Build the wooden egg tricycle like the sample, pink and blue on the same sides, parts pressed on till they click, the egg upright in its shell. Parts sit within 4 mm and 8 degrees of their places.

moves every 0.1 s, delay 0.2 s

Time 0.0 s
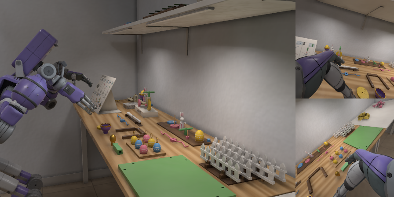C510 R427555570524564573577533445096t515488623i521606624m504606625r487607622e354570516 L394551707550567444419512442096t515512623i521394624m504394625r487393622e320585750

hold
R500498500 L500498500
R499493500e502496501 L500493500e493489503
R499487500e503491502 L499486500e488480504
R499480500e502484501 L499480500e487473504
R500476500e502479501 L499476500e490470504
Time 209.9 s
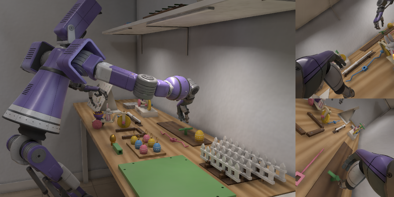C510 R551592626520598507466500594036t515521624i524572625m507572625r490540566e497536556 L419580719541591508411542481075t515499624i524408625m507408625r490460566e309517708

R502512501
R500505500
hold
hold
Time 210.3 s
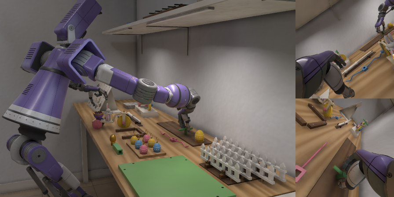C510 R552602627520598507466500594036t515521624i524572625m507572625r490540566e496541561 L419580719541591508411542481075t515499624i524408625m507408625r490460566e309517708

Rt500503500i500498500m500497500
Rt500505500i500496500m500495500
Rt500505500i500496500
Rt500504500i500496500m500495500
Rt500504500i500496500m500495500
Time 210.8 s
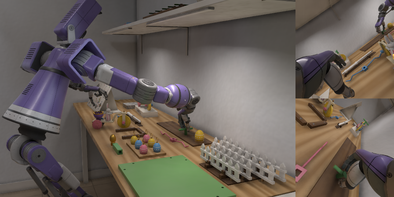C510 R552602627520598507466500594031t515524624i524570625m507569625r490540566e496541560 L419580719541591508411542481075t515499624i524408625m507408625r490460566e309517708

Rt500504500i500496500m500495500
Rt500504500i500496500m500495500
Rt500504500i500496500m500495500
Rt500504500i500496500m500495500
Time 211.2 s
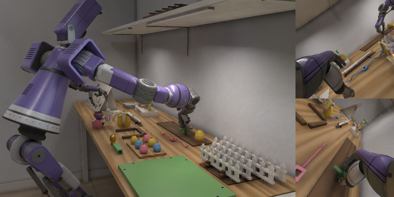C510 R552602627520598507466500594020t515529624i524565625m507563625r490540566e496541560 L419580719541591508411542481075t515499624i524408625m507408625r490460566e309517708

Rt499504500i500496500m500495500
Rt499500500i500496500m499500500
Ri500496500m500500499
hold
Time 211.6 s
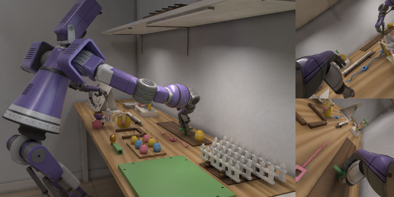C510 R552602627520598507466500594012t515533625i524560625m507558626r490540566e496540560 L419580719541591508411542481075t515499624i524408625m507408625r490460566e309517708

Rt501509498i500499499m500495498r500500499
Rt502515496i499497499m499493498r500500497
Ri499496498
Ri499495498m500493497r500500497
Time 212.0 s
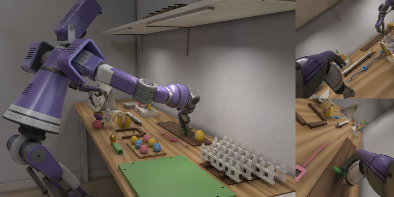C510 R552602627520598507466500594011t515532625i524558625m507558625r490540566e496540560 L419580719541591508411542481075t515499624i524408625m507408625r490460566e309517708

Ri499494498m500493497r500500497
Rt501512496r500500497
Rt500512496r500500497
hold
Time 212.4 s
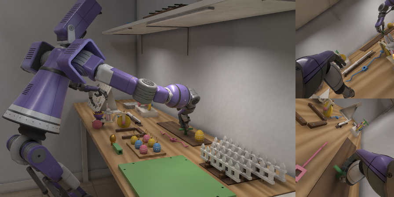C510 R552602627520598507466500594009t516534624i524558625m506558625r490540561e496540560 L419580719541591508411542481075t515499624i524408625m507408625r490460566e309517708

R500498500r500501497
R500489500
R499478501
R494467504500504500500r500501499
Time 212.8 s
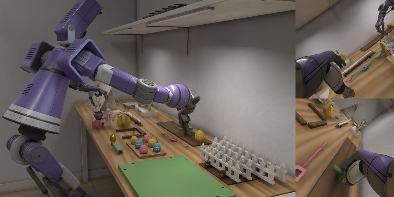C510 R552602627520598507466500594009t515534624i524558625m506558625r490541559e496540560 L419580719541591508411542481075t515499624i524408625m507408625r490460566e309517708

R486463507500509501500
R478470510500514501500e498480474
R473482514500517500500t501513496i499494498m499492497r500501499
R470490516500519500500t501515495i499493497
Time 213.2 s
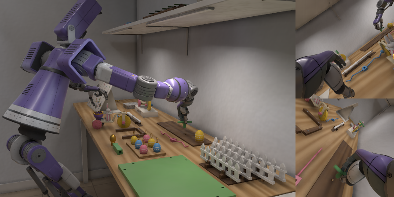C510 R550590629520598506472500596009t515534624i524558625m506558625r490542557e496535555 L419580719541591508411542481075t515499624i524408625m507408625r490460566e309517708

R469493516500519501500t501517494i498492497m500491496
R469493516500519501500m500491496
R470494515500518501500
R470493516501519500500
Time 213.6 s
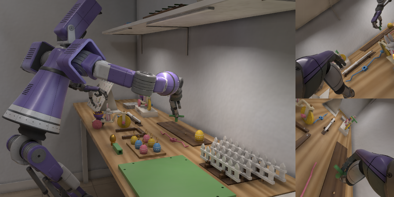C510 R538584634521598500497501600009t515534624i524558625m506557626r490543556e495530547 L419580719541591508411542481075t515499624i524408625m507408625r490460566e309517708

R470494515500519500500
R470493516500519501500
R471493516500519501500
R471493516500519500500
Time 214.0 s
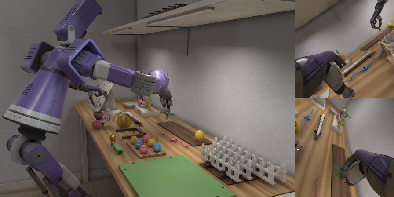C510 R524581641520598494526501597008t515534624i523558625m506557626r490543556e495532548 L419580719541591508411542481075t515499624i524408625m507408625r490460566e309517708

R471493516500519500500
R470492516500520500500
R470492516500520500500
R471493515500519500500
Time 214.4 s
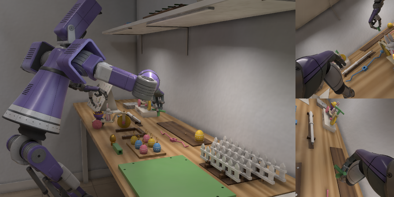C510 R514579647518598489547501588008t515534624i523558625m506557626r490543556e496537555 L419580719541591508411542481075t515499624i524408625m507408625r490460566e309517708

R471494515500519500500e500516543
R471493515499519500500
R470493515499519500500
R471493515499518500500e496504547
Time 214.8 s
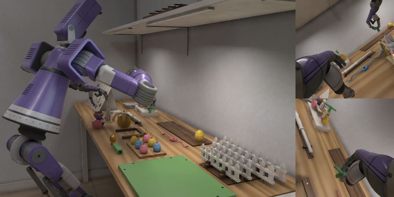C510 R500576654514598485572500569008t515534624i523558625m506557626r490543556e496546575 L419580719541591508411542481075t515499624i524408625m507408625r490460566e309518708

R472495515499516500500e509472543
R473494515500516500500e518441543
R474494513500518501500e513430547
R473493513499520501500e502438549
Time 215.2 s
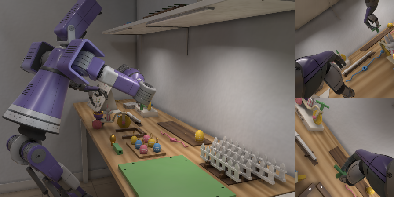C510 R489573659510598482585501552008t515534624i523558625m506557626r490543556e496544590 L419580719541591508411542481075t515499624i524408625m507408625r490460566e309517708

R472493514499520501500e491449550
R472492515500520500500t500516495e484459547
R472492514500519500500e480467542
R472495514500518500500e478475539
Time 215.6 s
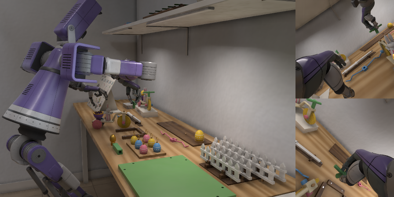C510 R478571665505598479596501528008t515534624i523558625m506557626r490543556e498519610 L419580719541591508411542481075t515499624i524408625m507408625r490460566e309517708

R474500513500517500500e478485533
R481507510500512501500e483492523
R491514505500506501500e490494513
R497515501e496498506
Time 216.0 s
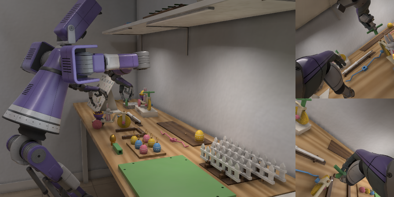C510 R466569670500598478600500502009t515534624i523558625m506557626r490543556e490509625 L419580719541591508411541481075t515499624i524408625m507408625r490460566e309517708

R500507500e498499502
hold
hold
R500502500500500500500
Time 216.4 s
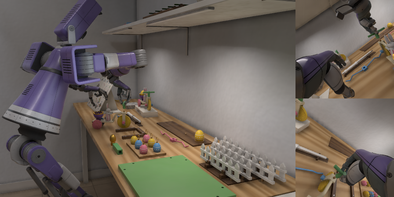C510 R464573672498598479600501497009t515534624i523558625m506557626r490543556e487507629 L419580719541591508411542481075t515499624i524408625m507408625r490460566e309517708

R500500500
R499500500
R499502500498502500500e497498504
R499504500497504500500e494496507
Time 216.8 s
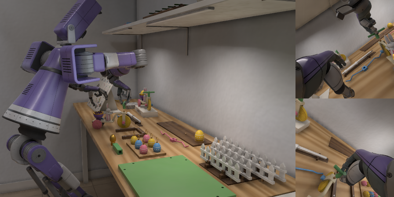C510 R464573672498598479600501497009t515534624i523558625m506557626r490543556e487507629 L419580719541591508411542481075t515499624i524408625m507408625r490460566e310517708

R499505501496504500500e493496508
R499504501497503500500e493494507
R500503501498502500500e495495505
R500501500e497494503
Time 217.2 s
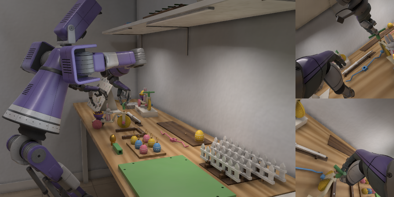C510 R463575672497597475600501492009t515534624i523558625m506557626r490543556e485506631 L419580719541591508411542481075t515499624i524408625m507408625r490460566e309517708

R500502500e498495502
R500503500e497493502
R500504500
R500504500
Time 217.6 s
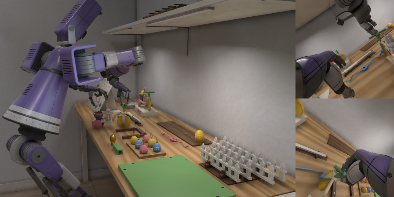C510 R463576672497596474600501491009t515534624i523558625m506557626r490543556e484504633 L419580719541591508411542481075t515499624i524408625m507408625r490460566e309518708

hold
hold
hold
R500503500t500511496i500496498m500494497
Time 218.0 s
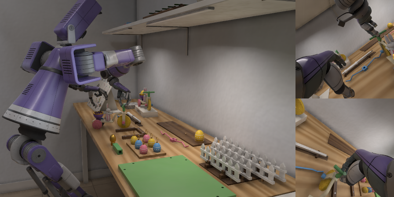C510 R463577672497596474600501491009t515534624i523558625m506557626r490543556e483503633 L419580719541591508411542481075t515499624i524408625m507408625r490460566e310517708

R500505500t500503499i500499499m500499499
R500504500t500499500i500501500m500501500
R500500500t500499500i499501500m500501500
R500492500t500498500i500502500m500502500
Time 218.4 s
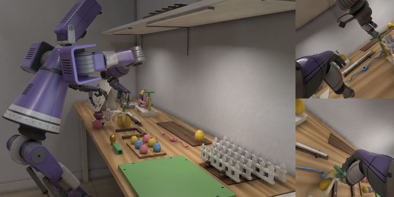C510 R463578672497596474600501491010t515533624i523559625m507558626r490543556e483504633 L419580719541591508411542481075t515499624i524408625m507408625r490460566e310517708

R500485500t500498500i500503500m500502500e500485498
R500485499503500500500t500494500i500507501m500508500r500499502e500482497
R500492498506500499500m500508500r500499505e502485495
R501496498508500499500r500499505e504489493
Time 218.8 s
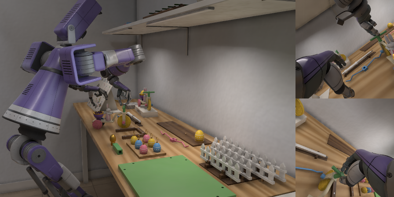C510 R463575672497597474600501491016t515531625i523561625m507561626r490543556e483501633 L419580719541591508411542481075t515499624i524408625m507408625r490460566e309517708

R501499499508500499500i501502500r500499506
R501500499508500499500r500499505
R501501498507500499500r500499504
R501500498507500500500
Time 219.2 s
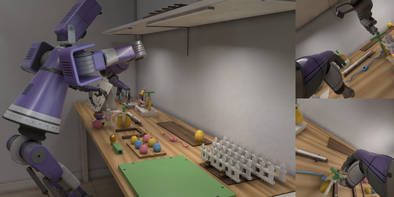C510 R463573672498599485600500491027t515526624i523567626m507568626r490541563e484496630 L419580719541591508411542481075t515499624i524408625m507408625r490460566e309517708

R500499498508500500500
R501499498508500499500
R501500499507500499500
hold
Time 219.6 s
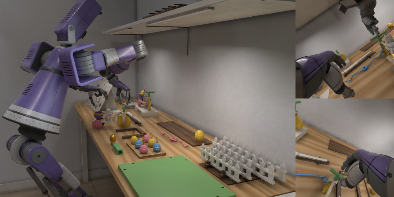C510 R464573671499600496600500491027t515526625i524567626m507568626r490540565e487496627 L419580719541591508411542481075t515499624i524408625m507408625r490460566e309517708

hold
hold
Rt500506500i500494500m500494500
hold
R501500500i500494500m500494500
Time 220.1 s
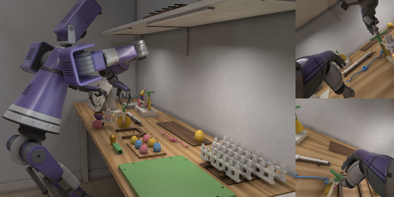C510 R464573671500600500600500491025t515527625i524566626m507567626r490540566e488496626 L419580719541591508411542481075t515499624i524408625m507408625r490460566e309517708

Rt500505500i500494500m500494500
Rt500505500i500494500m500494500
Rt500505500i500494500m500494500
Rt500505500i500494500m500494500
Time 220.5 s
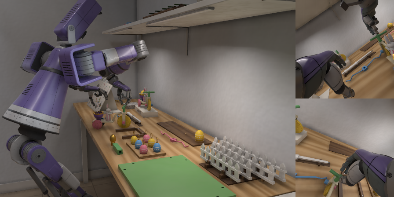C510 R464573671500600500600500491009t515534625i524558626m507559626r490540566e488496626 L419580719541591508411542481075t515499624i524408625m507408625r490460566e309517708

Rt500505500i500494500m500494500
R500502500t500505500m500495499
R500505500t500502499i499497499m500498499
R499507500t500506498i499497498m499497498
